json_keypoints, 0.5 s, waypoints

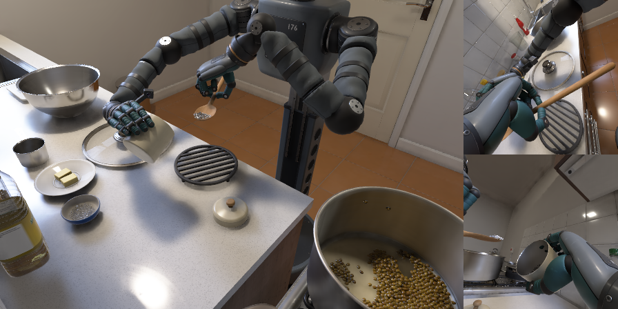R 571 -39 1030, 6 95 -30, 36 26 89, 74, tips 16 2 124, 21 90 125, 4 92 125, -13 92 121, -27 89 109. L 371 -39 1042, 0 -5 -100, -52 85 -4, 0, tips 18 -35 106, 19 -55 107, 6 -45 63, -10 -43 56, -22 -42 51. Camera 914 475 1418, -62 -51 -59, -65 76 2
{"right": {"points": [563.3, -153.6, 1066.5, 553.9, -51.6, 988.4, 587.8, -27.3, 1072.1], "thumb": [15.6, 2.5, 124.4], "index": [20.7, 90.4, 125.4], "middle": [4.0, 91.5, 125.4], "ring": [-12.7, 92.1, 121.3], "little": [-27.4, 88.9, 109.1]}, "left": {"points": [371.7, -33.4, 1161.9, 366.2, -30.5, 1041.6, 376.6, -47.6, 1042.4], "thumb": [18.4, -35.4, 105.5], "index": [18.8, -54.7, 107.2], "middle": [6.4, -44.7, 62.7], "ring": [-10.1, -43.1, 55.7], "little": [-21.8, -41.6, 50.7]}}

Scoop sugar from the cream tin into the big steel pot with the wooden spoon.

{"right": {"points": [571.0, -139.9, 1061.5, 559.9, -33.9, 993.6, 600.9, -17.2, 1058.9], "thumb": [16.2, 35.5, 121.4], "index": [19.9, 74.1, 124.8], "middle": [3.7, 83.0, 125.3], "ring": [-12.1, 87.2, 121.4]}, "left": {"points": [386.5, 69.7, 1173.1, 379.9, 69.3, 1052.9, 395.7, 57.1, 1053.7], "thumb": [21.5, -54.0, 96.1], "index": [23.8, -35.1, 91.3], "middle": [6.4, -44.8, 62.7], "ring": [-10.2, -43.4, 55.5], "little": [-21.4, -41.6, 50.6]}}
